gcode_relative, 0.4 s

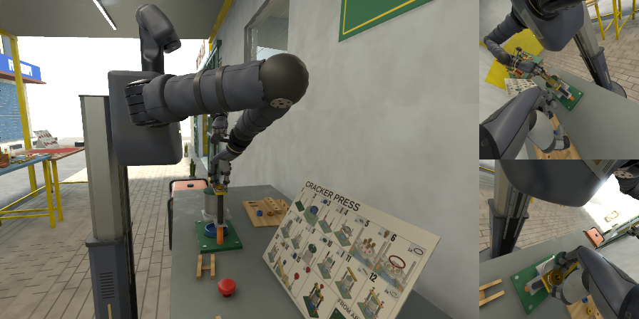R 261 -53 232, 0 0 -100, -53 85 0, 28, tips 13 25 124, 25 68 126, 5 66 125, -10 42 56, -22 41 51. L 290 334 332, 0 0 -100, 30 95 0, 20, tips 16 -22 107, 17 -72 108, 6 -43 74, -10 -40 66, -21 -39 60. Base. Camera 162 -871 466, 20 97 -17, 98 -20 1

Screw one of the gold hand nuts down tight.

T1 G91 G1 X-0.9 Y0.9 Z0.1 A0.1 B-0.1 C44.4 S44.9
T1 M100 (thumb) 2.2 -5.6 0.0
T1 M100 (index) -1.0 6.7 -1.0
T1 M100 (middle) 1.0 10.8 0.1
T1 M100 (ring) 0.2 -1.1 7.6
T1 M100 (little) 0.6 -2.0 6.0
T2 G91 G1 X0.0 Y0.0 Z0.0 A0.0 B0.0 C0.0 S19.8
